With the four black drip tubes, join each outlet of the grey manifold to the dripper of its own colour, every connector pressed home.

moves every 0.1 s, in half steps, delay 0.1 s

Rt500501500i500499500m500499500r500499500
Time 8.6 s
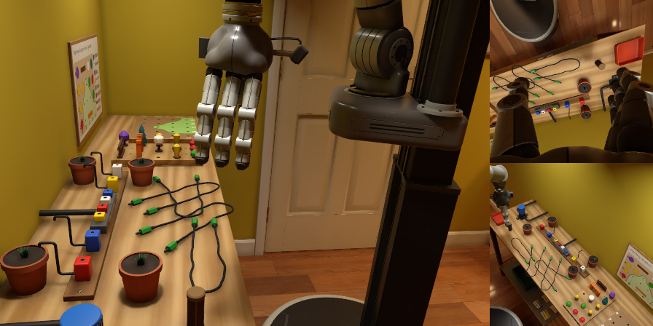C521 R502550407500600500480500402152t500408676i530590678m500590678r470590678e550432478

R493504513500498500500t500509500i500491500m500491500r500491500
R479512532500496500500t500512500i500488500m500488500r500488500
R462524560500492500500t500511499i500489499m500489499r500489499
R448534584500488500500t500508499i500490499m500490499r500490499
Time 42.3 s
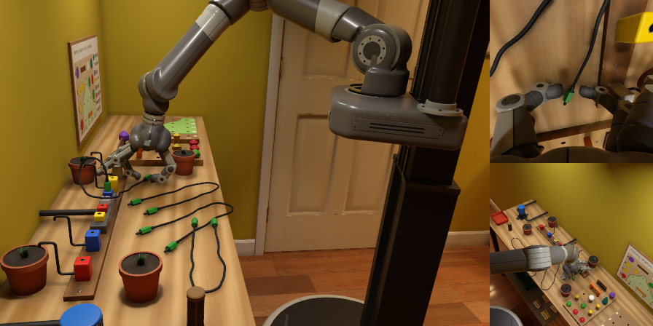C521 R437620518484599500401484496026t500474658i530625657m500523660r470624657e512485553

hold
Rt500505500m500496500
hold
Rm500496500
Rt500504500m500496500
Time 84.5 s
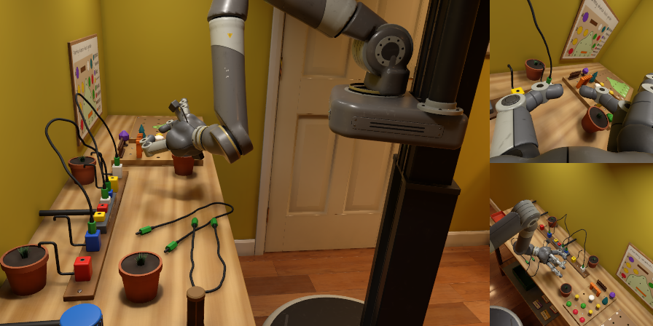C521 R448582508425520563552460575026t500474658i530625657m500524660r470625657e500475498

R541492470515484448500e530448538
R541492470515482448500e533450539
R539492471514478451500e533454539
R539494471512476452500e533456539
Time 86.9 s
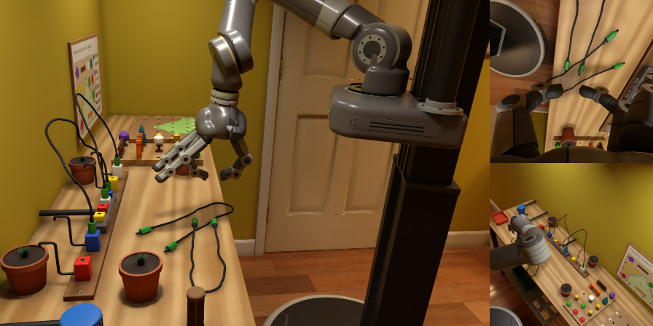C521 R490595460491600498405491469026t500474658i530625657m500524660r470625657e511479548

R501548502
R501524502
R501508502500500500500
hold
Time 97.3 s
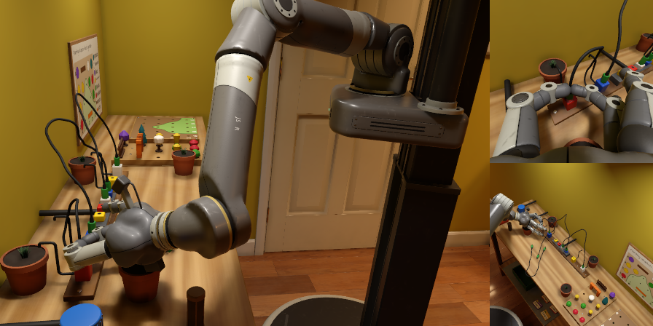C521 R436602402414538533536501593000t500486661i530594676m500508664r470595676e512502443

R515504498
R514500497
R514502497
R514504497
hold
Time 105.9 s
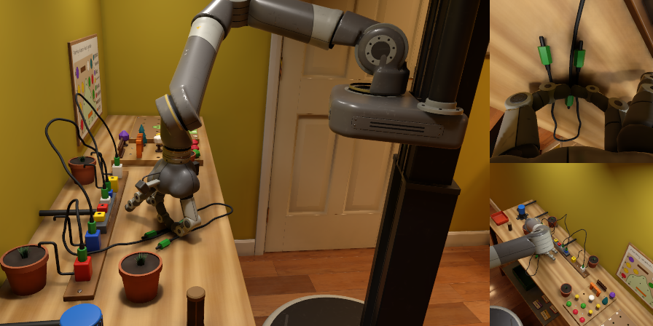C521 R468621451494600506424491564000t500486658i530620661m500508660r470620661e496496526

Rt500504497i500494505m500492496r500493505
R500492500t500505497i500494504m500491495
R500470500i500498502r500499501
R500440500499502503500t500506496m500490494
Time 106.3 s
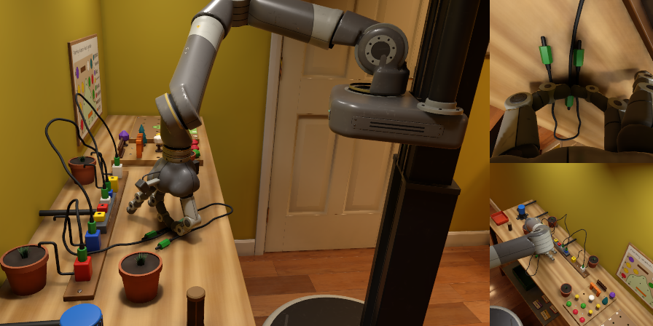C521 R468620451494600506424491564000t500486658i530615665m500508660r470613666e496496526

R501410497501506506500i500500499r500501499e522434506
R503392494503512514500t500507496i500503498m500489493e531414494
R504384486505518525500e542392472
R505382481507524533500t500508495m500487492e551382451
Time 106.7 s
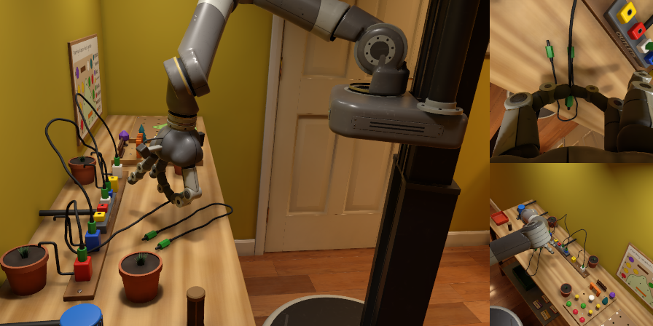C521 R468602451488599507428486568000t500486658i530613667m500508660r470613666e501481526

R506390478506530540500e555388435
R505402476504532544500t500509495i500502498m500486491r500499501e559400426
R503406477501532547500e563410421
R503410480500530548500t500510494i500501499m500484490e563424421
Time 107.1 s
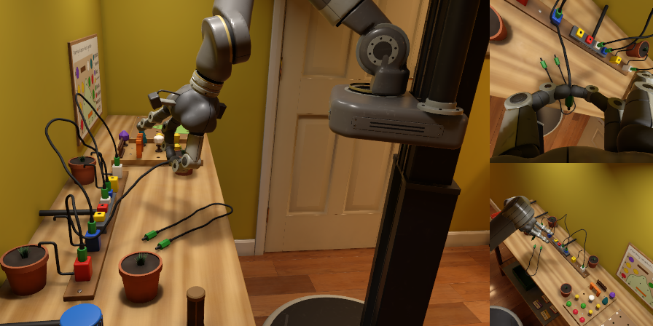C521 R468577446462591516452466580000t500486658i530616664m500508660r470613666e513457513

R499420482498528549500e558442424
R493436488495526549500m500483489r500498501e545464429
R485460494492524548500t500511493m500482488e523486434
R476482502491522546500e502506437
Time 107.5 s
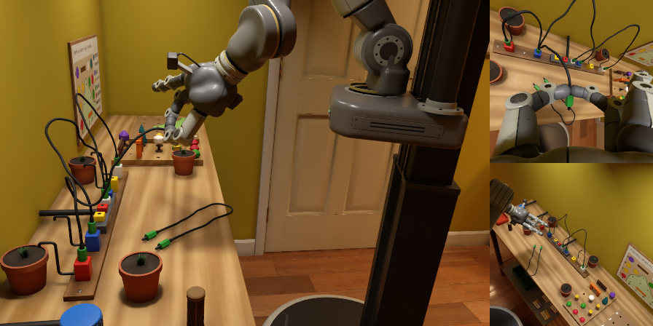C521 R467558443433569526489456589000t500486658i530613666m500508661r470611667e526443497

R466500510491518546500t500512493i500503498m500481488r500499501e484524438
R462518514489516545500m500480487r500499501e470540439
R458534519488514544500t500513492i500502498m500479486r500498501e459556438
R454546524488512544500e451570438
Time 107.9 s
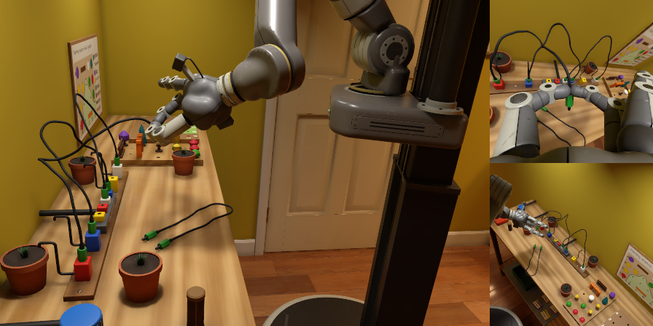C521 R459559445417545532516464592000t500486658i530615665m500508661r470610668e523447484

R450554526488510544500t500514491m500478484r500498501e450582436
R447558528488506544500t500515491i500496503m500477484r500499501e453592437
R443562530487504546500i500494504r500499501e455604436
R439566530485504547500t500515490m500476483r500498501e459616438
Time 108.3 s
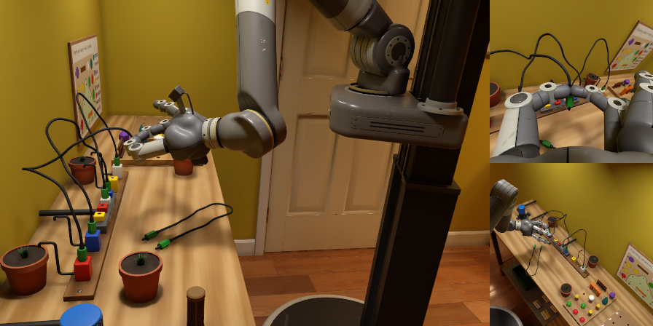C521 R447569451408519535532481593000t500486658i530614666m500508661r470608669e513464471

R430572526486502545500t500516490m500475482r500498501e460630449
R427574518487500535500t500516489i500496502m500474481r500498501
R439572509494500517500
R457562501t500517489i500496502m500473480r500499501
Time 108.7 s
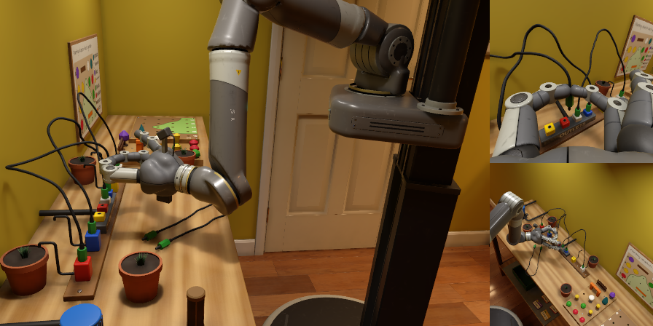C521 R432584455407495535536500593000t500487658i530607670m500508661r470606670e504491460

R475550500
R488536502t500518488i500498501m500472479r500498501
R495518503i500498501m500471478r500498501
Rt500519487m500470477r500498501
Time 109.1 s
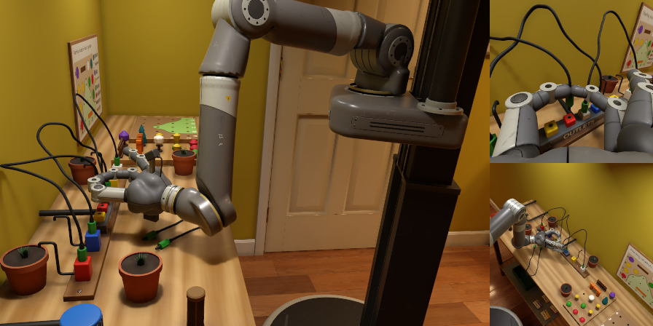C521 R427593455407494536536500593000t500487658i530605671m500508661r470604671e502503459

hold
Rt500520486i500498501m500469476r500498501
hold
R500500500t500521485i500498501m500468474r500498501
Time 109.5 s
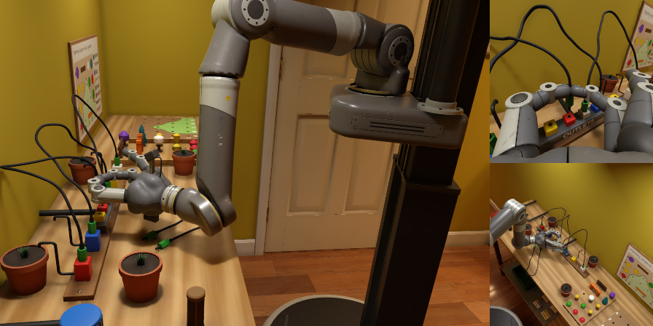C521 R427594455407495536536500593000t500487659i530602672m500508661r470602672e502503459

hold
R501508502i500498501m500467473r500498501
R503520501t500522484m500466472e497520499
R503522501e495524503
R501516502t500523483i500498501m500465470r500498501
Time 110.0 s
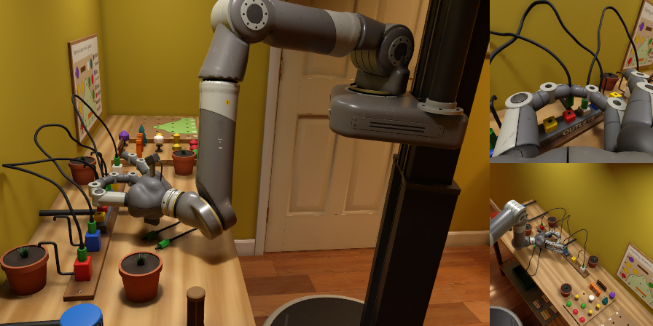C521 R427596455407495536536500593000t500487659i530601673m500508661r470601673e501505459

R499512503
R497510502t500524482i500498502m500464469r500497502
R497512502
R503514501i500498501m500463468r500498501
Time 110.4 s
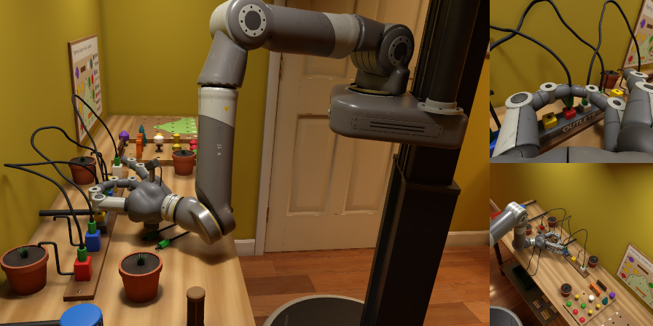C521 R427599455407495536536500593000t500487659i530599674m500508661r470599674e501508459

R508514498
R512512498t500525481i500498501m500462466r500498501
R511510499
Rt500527479i500498501m500461464r500498501
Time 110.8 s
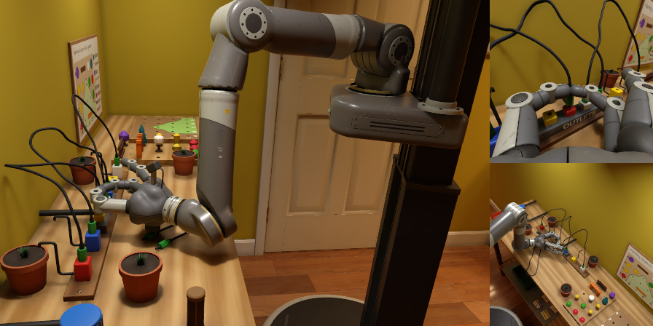C521 R428600455407494536536500593000t500487659i530597675m500507662r470597675e501509458

hold
hold
R508516498
R510524497
R508528498
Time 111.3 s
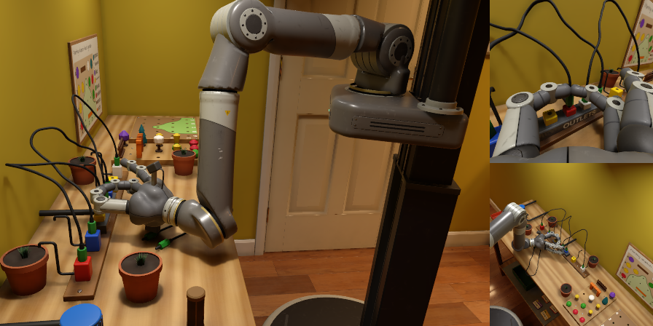C521 R428600455407494536536500593000t500487660i530595676m500508662r470595676e501510458

R509534500
R506528499
hold
R506520499
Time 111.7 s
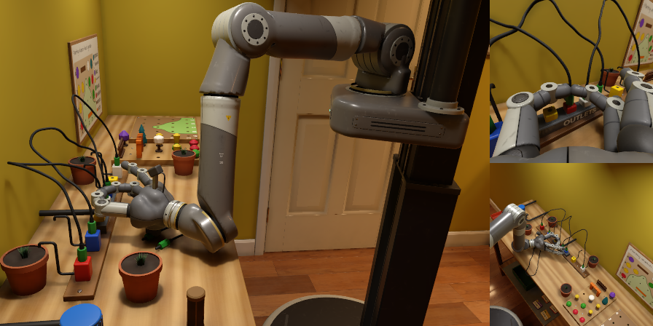C521 R428601454407493536536501593000t500487660i530595676m500508663r470595676e501512457

R506510499
R506504499t500527478i500499500m500460462
R506500499
R506502499
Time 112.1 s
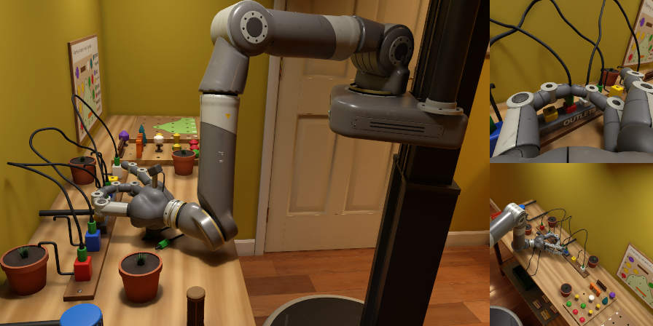C521 R428601454407494536536500593000t500487660i530595676m500508663r470595676e502511457

R506504499
hold
hold
R500500500500500500500
hold
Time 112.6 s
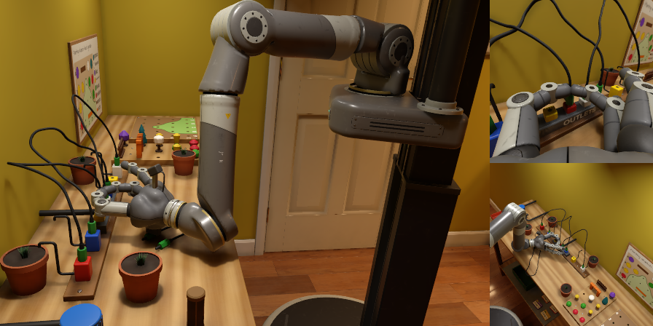C521 R428601454407494536536500593000t500487660i530594676m500508663r470595676e502511457

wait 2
R502500499t500525480i500502499m500462465r500501500
R506502499499500498500t500514489i500512494m500477480r500511494
R508504498t500496495i500522488m500502493r500523486
Rt500487499i500522487m500515497r500522486
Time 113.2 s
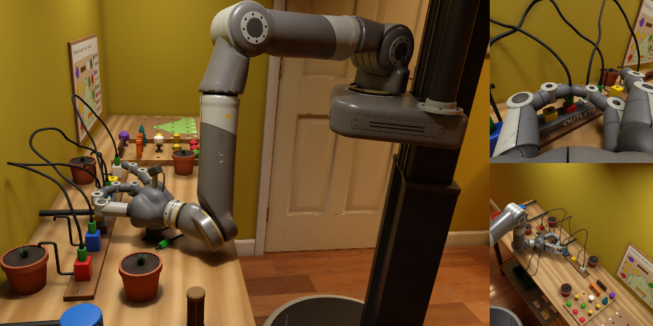C521 R428601454407494536536500593000t500487660i530597675m500508663r470598675e502511457

Rt500485500i500516489m500517498r500516489
Rt500488500i500511491m500516501r500511492
Rt500495500m500506501
hold
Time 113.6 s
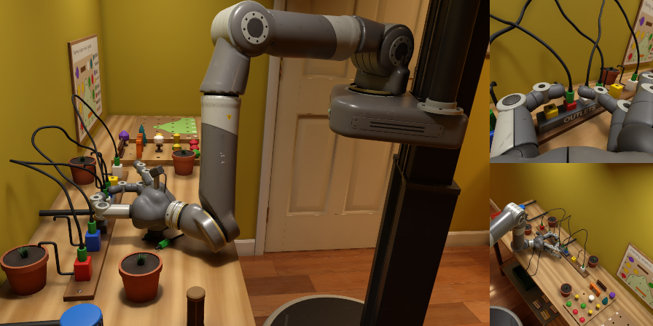C521 R429602454407494536536500593024t500475658i530620661m500523659r470621660e502511457

Ri500502498
Rt500501500m500499500
R506496499
R524482494
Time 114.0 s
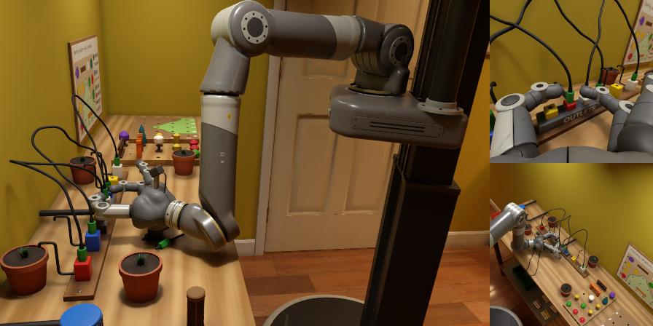C521 R429602454407494536536500593027t500474658i530624657m500524660r470624658e502511457

R542462493
R555434497500500500500
R560422501495504496500e519410501
R551430501482516485500
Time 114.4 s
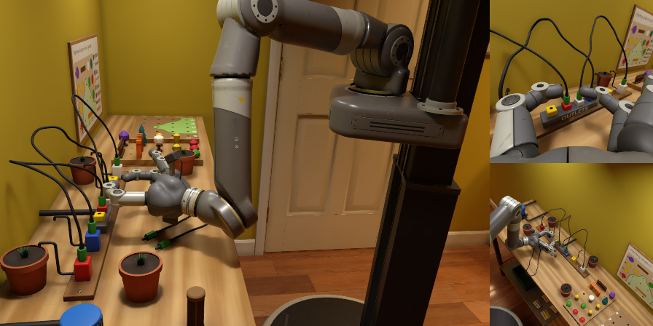C521 R439591453407496535535500594026t500474658i530624657m500524660r470624658e505501454

R535448497471528477500
R521466488466538476500
R513480486465544474500
R507486484462546478500e500468532
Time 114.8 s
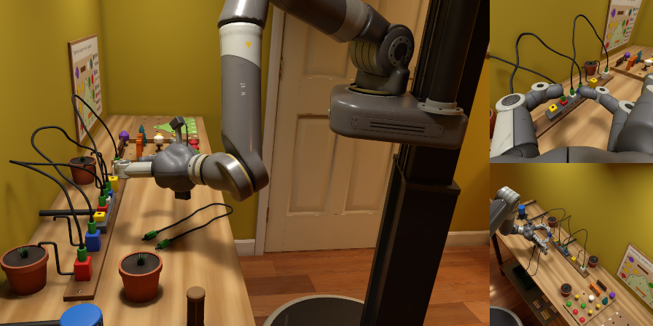C521 R447582452418520553556512582026t500474658i530624657m500524660r470624658e508482460

R507492487461546483500e496480530
R507496487458542487500e494482531
R506500490454538491500e494478538
R504504495450536496500e493476550
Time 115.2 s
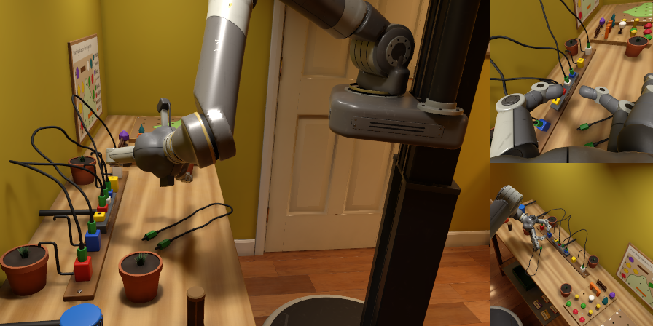C521 R449581449440545566579523556026t500474658i530624657m500524660r470624658e507476467

R503508496448534497500
R503510498447532495500
R503510498447532495500
R503512501449534494500e493482577
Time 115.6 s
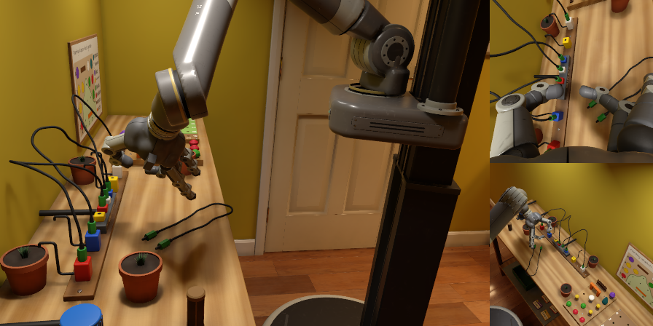C521 R450583448460573555591538516026t500474658i530624657m500524660r470624658e506470479

R502512499450534493500e491490578
R502514499451536491500e493494577
R503514501454538487500e492500576
R503514501457540485500e491510574
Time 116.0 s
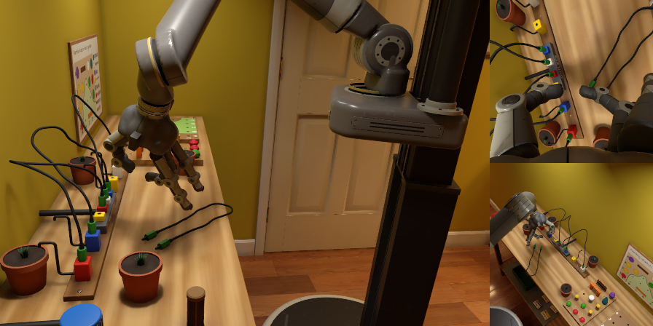C521 R451586447474590535592534482026t500474658i530624657m500524660r470624658e505467495

R503518501458542482500
R503528501461544479500
R501540502465540478500
R501562502470534480500
